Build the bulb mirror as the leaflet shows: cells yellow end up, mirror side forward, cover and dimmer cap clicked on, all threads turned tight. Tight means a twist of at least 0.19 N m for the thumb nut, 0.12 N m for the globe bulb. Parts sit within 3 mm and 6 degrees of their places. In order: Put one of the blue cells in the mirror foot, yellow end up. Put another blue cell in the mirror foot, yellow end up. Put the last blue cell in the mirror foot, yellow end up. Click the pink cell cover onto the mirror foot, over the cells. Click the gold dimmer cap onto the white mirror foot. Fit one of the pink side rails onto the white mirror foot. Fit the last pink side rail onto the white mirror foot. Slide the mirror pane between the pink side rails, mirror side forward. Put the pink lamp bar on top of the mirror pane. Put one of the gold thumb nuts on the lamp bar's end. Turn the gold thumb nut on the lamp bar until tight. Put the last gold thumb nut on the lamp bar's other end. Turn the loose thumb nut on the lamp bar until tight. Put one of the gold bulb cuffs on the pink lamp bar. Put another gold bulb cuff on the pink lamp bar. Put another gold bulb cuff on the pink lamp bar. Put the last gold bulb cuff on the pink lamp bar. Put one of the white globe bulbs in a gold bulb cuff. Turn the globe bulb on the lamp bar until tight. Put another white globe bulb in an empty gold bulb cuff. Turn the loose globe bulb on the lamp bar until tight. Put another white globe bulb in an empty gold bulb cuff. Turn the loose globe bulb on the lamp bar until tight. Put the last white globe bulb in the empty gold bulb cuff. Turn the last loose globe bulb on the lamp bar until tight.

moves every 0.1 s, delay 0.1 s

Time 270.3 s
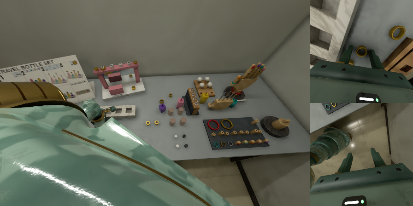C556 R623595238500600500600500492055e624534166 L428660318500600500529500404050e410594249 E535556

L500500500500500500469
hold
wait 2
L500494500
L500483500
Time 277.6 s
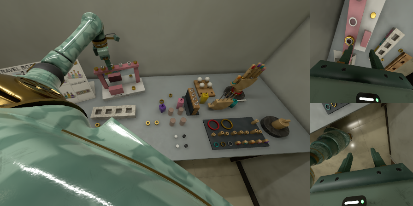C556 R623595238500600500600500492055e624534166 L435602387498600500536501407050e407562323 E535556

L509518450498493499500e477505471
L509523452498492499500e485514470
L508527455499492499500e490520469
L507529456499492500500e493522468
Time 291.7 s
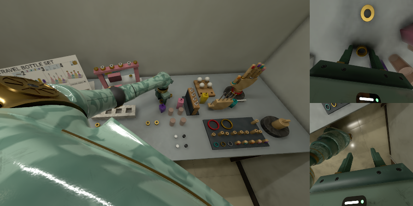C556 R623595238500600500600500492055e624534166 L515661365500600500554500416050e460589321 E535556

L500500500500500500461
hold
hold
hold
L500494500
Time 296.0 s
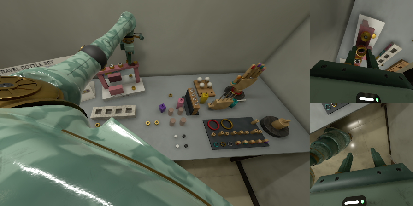C556 R623595238500600500600500492055e623534166 L460608408487599495531500405030e445557342 E535556

L499503499502499493500
L499505499501499495500
L499505499
L499505499
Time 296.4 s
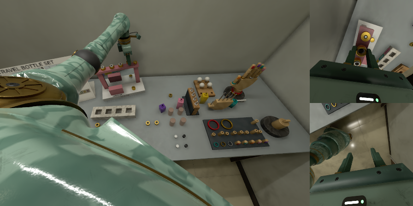C556 R623595238500600500600500492055e624534166 L460609408498600499532500405030e439560340 E535556

L500506499
L500506499
L499504500
hold
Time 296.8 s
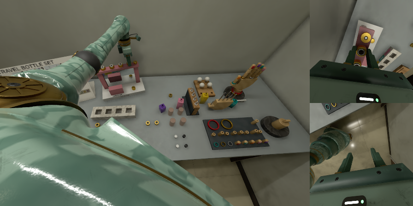C556 R623595238500600500600500492055e624534166 L460611408499600499532499405030e440561340 E535556

hold
hold
L500500499500500500513
hold
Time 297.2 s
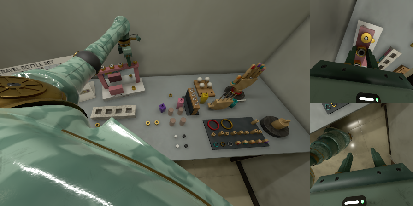C556 R623595238500600500600500492055e624534166 L460612408499600499532499405030e440561340 E535556

hold
hold
L500495500
L500487500
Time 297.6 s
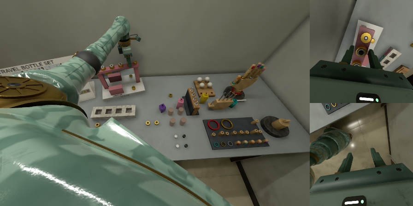C556 R623595238500600500600500492055e624534166 L460612408499600499532499405043e440561340 E535556

L505480499500501500500
L514476496500503500500
L526480494500506500500
L539489491500509500500
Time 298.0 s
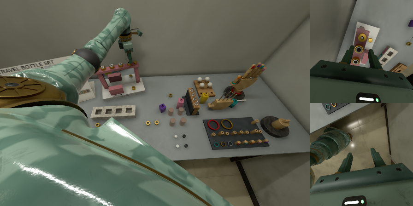C556 R623595238500600500600500492055e624534166 L464603407499600499529500404043e440559340 E535556

L546495489500510500500
L548496489500510500500
L548496489499510500500
L547497489499510500500
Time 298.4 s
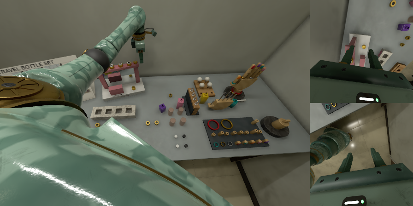C556 R623595238500600499600500492055e624534166 L484601402498600499514500401043e448559341 E535556

L545497489500509500500
L541497490501509500500
L531498493500507500500
L521498495500504500500
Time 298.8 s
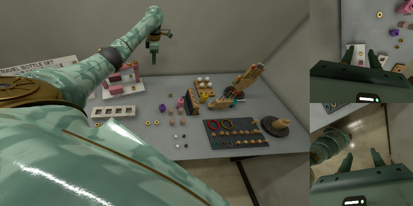C556 R623595238500600500600500492055e623534166 L503600398498600499500499400043e461559341 E535556

L513498497500503499500
hold
hold
hold
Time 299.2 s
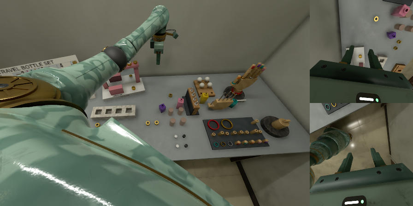C556 R623595238500600500600500492055e624534166 L508599397498600499496499400043e466558341 E535556

hold
hold
B502498499
B505495497
B509492495
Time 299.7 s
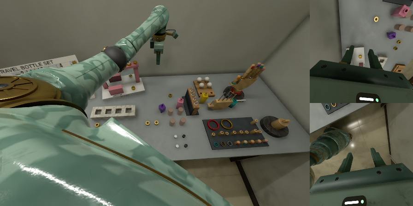C556 R623595238500600500600500492055e624534166 L508599397498600499497499400043e465558341 E535556

B512489492
B515486490
B518483489
B521480487
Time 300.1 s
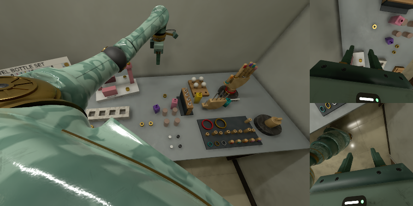C556 R623595238500600500600500492055e623534166 L508599397498600499497499400043e464558341 E535556

B523478485
B525476484
B527475484
B528474483
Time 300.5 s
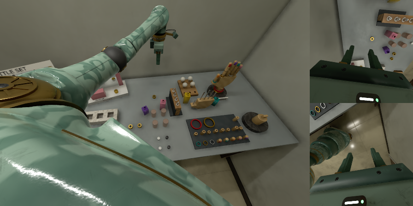C556 R623595238500600500600500492055e622534166 L508599397498600499497499400043e463558340 E535556

B528473482
B528473482
B527474483
B526475484
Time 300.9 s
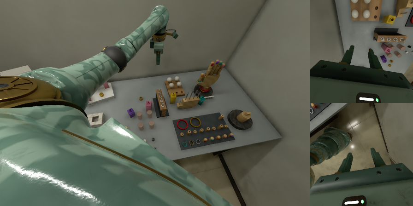C556 R623595238500600500600500492055e622534167 L507599397498600499497499400043e462558341 E535556

B525476484
B523478485
B521480487
B519483489
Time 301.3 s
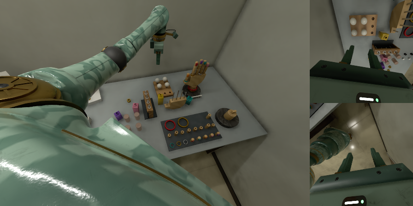C556 R623595238500600500600500492055e622534166 L507599397498600499497499400043e463558341 E535556

B515486490
B512489492
B509492495
B505495497
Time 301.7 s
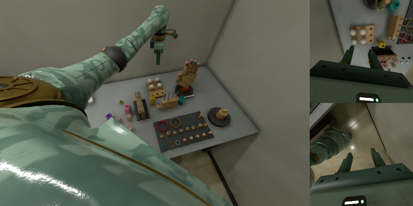C556 R623595238500600500600500492055e623534166 L507599397498600499497499400043e464558341 E535556

hold
hold
hold
hold
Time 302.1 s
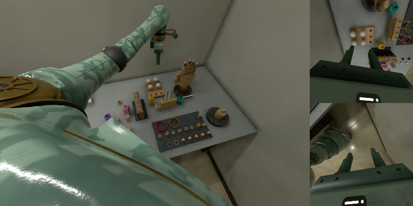C556 R623595238500600500600500492055e624534166 L508599397498600499497499400043e466558341 E535556

hold
R500501500 L500501500
R499505500e500507500 L499505500e499506501
R499512500e500516500 L499512500e498514502
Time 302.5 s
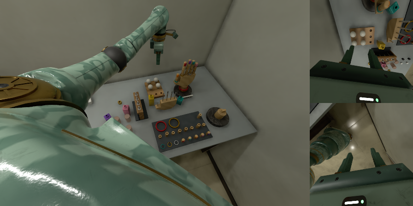C556 R623596238500600500600500492055e624534166 L508600397498600499497499400043e465558341 E535556

R500519500e501522500 L500520500e497520503
R501524500e501523500 L501525500e497522503
R500524500e501522500 L500524500e497523503
R499522500e501521501 L500522500e497522503
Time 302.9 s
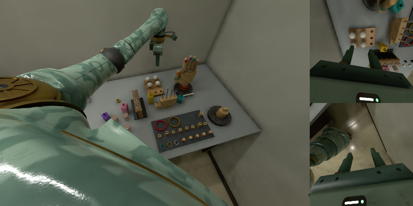C556 R622597236500600499600500492055e623534165 L506602396498600499497499400043e463558340 E535556

R500518500e501519500 L499519499e497520504
R500517499e501517500 L499517499e497519504
R500516499e501517500 L500516500e497517505
R500517500e501518501 L500518500e497518505
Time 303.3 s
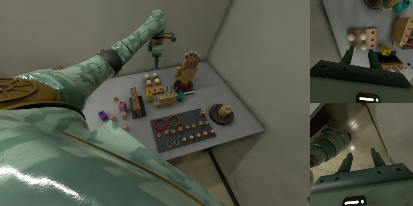C556 R621598235500600499600500492055e622535163 L505602394498600499497499400043e460559340 E535556

R499517500e501517501 L500517500499500500500e496518505
R499519499e501518500 L499519499e495519506
R500520499e501519500 L500519499500500500500e493519506
R500520499e501519501 L500519500e492518506
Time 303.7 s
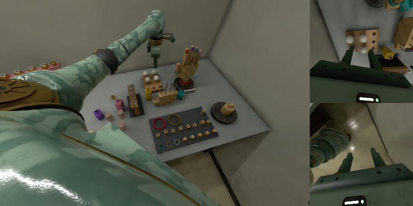C556 R619597232500600499600500492055e620534160 L503602391498600499497499400043e457558340 E535556

R500516500e501517500 L499516500e492516507
R499510500e501513499 L499509499e492511507
Re500506499 Le494502505
hold
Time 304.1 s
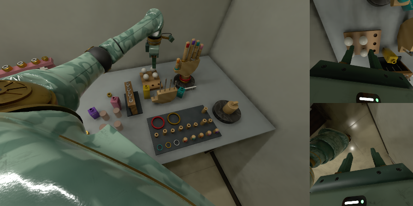C556 R617595229500600499600500492055e619533158 L501599389498600499497499400043e451557340 E535556

hold
R500501499
hold
E500497
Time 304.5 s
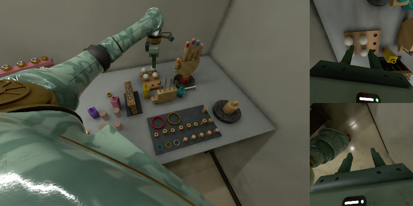C556 R617595229500600499600499492055e619533158 L502599389498600499497499400043e451556341 E535556

E500480
E500455
E500435
E500434
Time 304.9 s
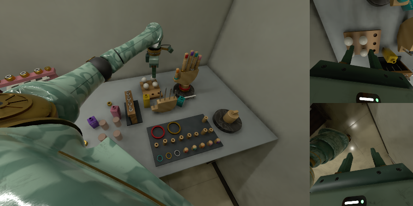C550 R617597227500600499600499492055e619535156 L502601387498600499497499400043e451558339 E535550

E500453
hold
hold
hold
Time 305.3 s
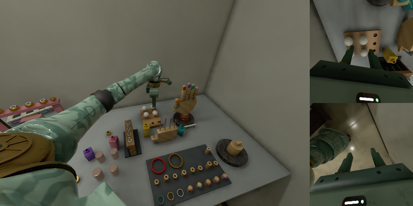C538 R617601224500600499600499492055e619539153 L502605383498600499497499400043e451562335 E535538

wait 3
E502500
E519497
E546492
E572488
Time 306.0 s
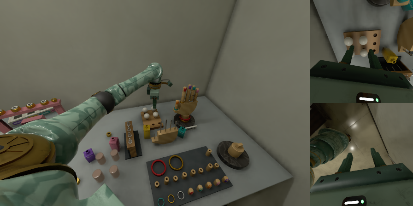C538 R617601222500600499599499490055e617539150 L504605383498600499495499400043e453563336 E536538

E583486
E571488
hold
hold
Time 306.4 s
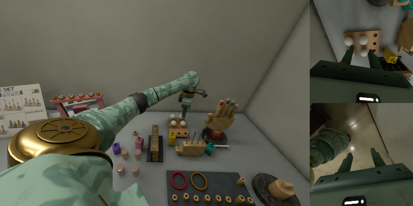C535 R610602186500600499592499460055e588541118 L552606374498600500464499407043e489564345 E554535

hold
hold
hold
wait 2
L501501503500492499507
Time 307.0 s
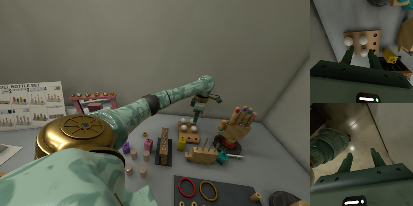C534 R607603179500600499589499453055e580541112 L563607370498600500458499409043e497564346 E558534

L502503507500483499500
L503505511500474500500
L504506514500467500500
L504507516501463499500
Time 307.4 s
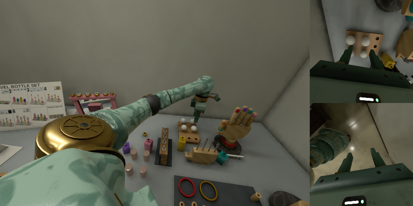C534 R607603179500600499589499453055e581541112 L563608373498600499480499402050e499564346 E558534

L504508516501462499500
L504507515501464499500
L503506513501469499500
L502504510501477499500
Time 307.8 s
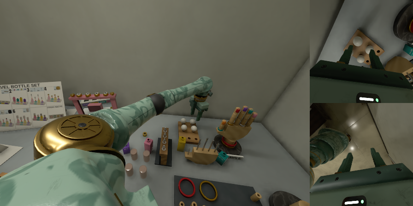C534 R607603179500600499589499453055e580541112 L565612380499600499535500406050e503562344 E558534

L501502507500485499500
L500501503500492500500
hold
hold
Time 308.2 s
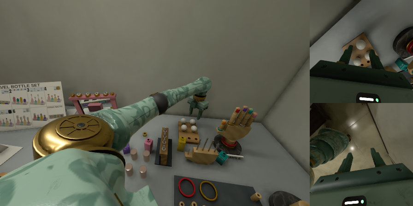C534 R607603179500600499589499453055e580541112 L566613383500600500558500418050e506560343 E558534

hold
hold
L499507500
L499515500
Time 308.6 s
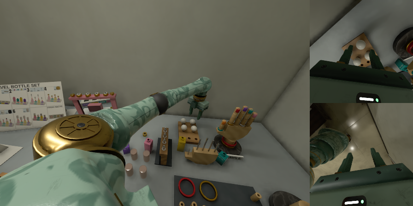C534 R607603179500600499589499453055e580541112 L566613383500600500558500418050e506560343 E558534

L498519499
L498519500
L499518500
L500516500501500499500
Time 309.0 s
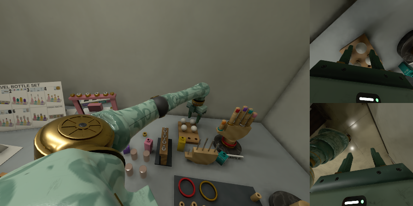C534 R607603179500600499589499453055e581541112 L565622383500600500558500418050e506563342 E558534

L500514500
L500511500
L500507499
hold
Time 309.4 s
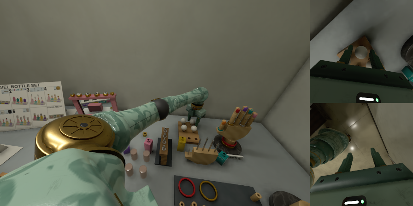C534 R607603179500600499589499453055e580541112 L566628383501600500558500418050e507566341 E558534

hold
hold
hold
L500499500500500500460
L500499500500500500460
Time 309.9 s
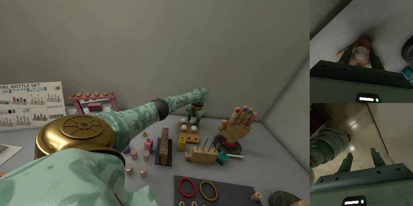C534 R607603179500600499589499453055e580541112 L565628383501600501558500418050e507566341 E558534

L499499500500500500460
L499499500500500500490
L500500500500500500490
L500500500500500500490
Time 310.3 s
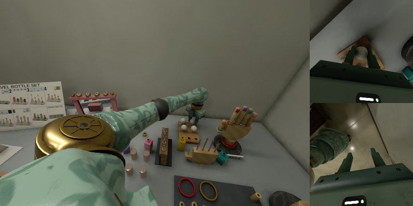C534 R607603179500600499589499453055e580541112 L565628383501600500558500418034e507566341 E558534

L500498500
L499490500
L499481500500499500500
L496472499500498500500
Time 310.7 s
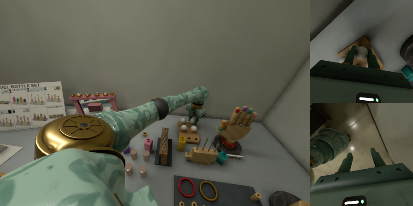C534 R607603179500600499589500453055e580541112 L565625383501600501558500418034e506565341 E558534

L491464498499495500500
L480461498499488500500
L469460497499480500500
L462461497499476501500
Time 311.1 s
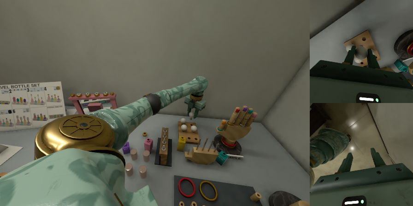C534 R607603179500600499589500453055e580541112 L560610383501600501568500427034e499563346 E558534

L461461497498476501500
L462461496498476501500
L462460496499476501500
L462460497499476501500
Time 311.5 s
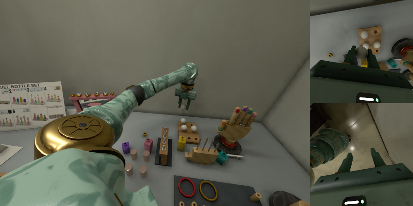C534 R607603179500600499589500453055e580541112 L543593381501600501590500456034e481556353 E558534

L462461497499476500500
L460463498499475500500
L458466499498475501500
L454472501498474501500
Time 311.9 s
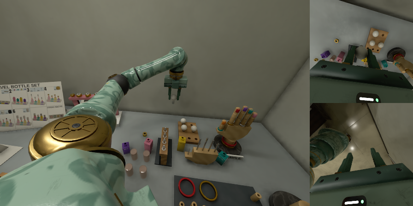C534 R607603179500600499589500453055e580541112 L527576381500600502600500491034e465545355 E558534

L450478503499474500500
L448486505499475500500
L446493507499475500500
L446497509500475501500
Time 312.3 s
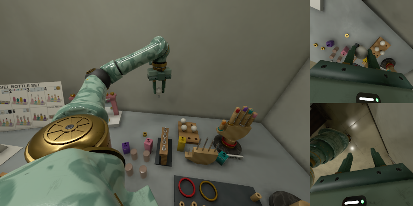C534 R607603179500600499589500453055e581541112 L506568382500600501596500528034e447538352 E558534

L446499509500476501500
L447500509500477500500
L447500509500476500500
L447500511500475500500
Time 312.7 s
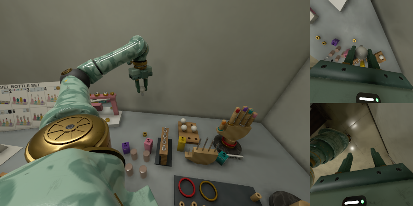C534 R607603179500600499589500453055e581541112 L482568386500600501580500561034e430536345 E558534

L448501512500475500500
L449502513500476501500
L449503516500477501500
L450504518500478500500
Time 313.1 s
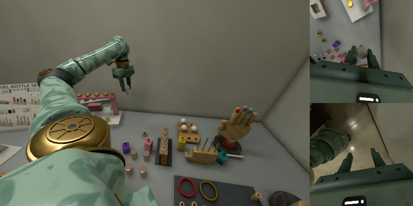C534 R607603179500600499589500453055e581541112 L460569392499600500552500585034e419534337 E558534

L450505520501477500500
L451506521501477501500
L452506522501477501500
L455505521501479501500e505505504
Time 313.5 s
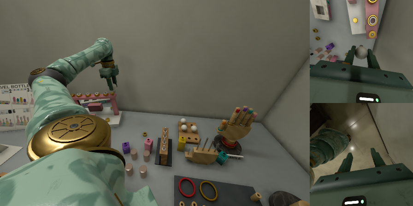C534 R607603179500600499589500453055e581541112 L438571401499600500520500598034e416533334 E558534

L460505518501481501500
L471504514501486501500
L481502509501491501500
L491500504501495501500
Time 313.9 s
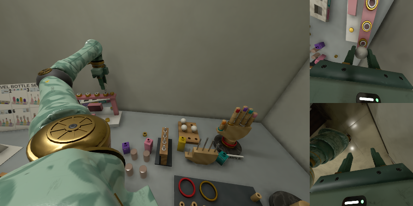C534 R607603179500600499589499453055e581541112 L423573407499600500494500600034e419534337 E558534

L498500501
L500500500500500500500
hold
hold
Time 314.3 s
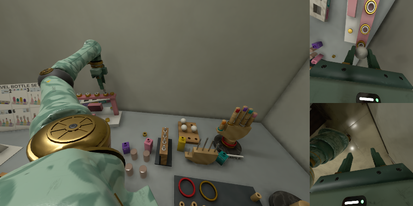C534 R607603179500600499589499453055e581541112 L421573408499600501491499600034e420534337 E558534

hold
hold
L501499500
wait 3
L500501500
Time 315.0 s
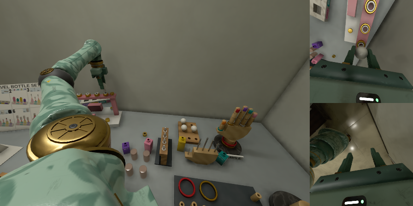C534 R607603179500600499589499453055e581541112 L421573408499600501491499600034e420534337 E558534

L501503501
L501504501
L501505500
L500505500
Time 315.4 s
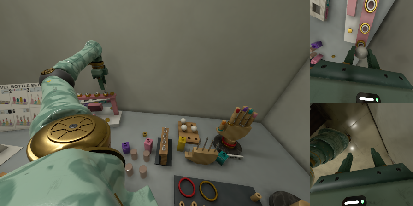C534 R607603179500600499589499453055e581541112 L422575409499600501491499600034e420534338 E558534

L499505500
L500506500
L500507500
L500506501
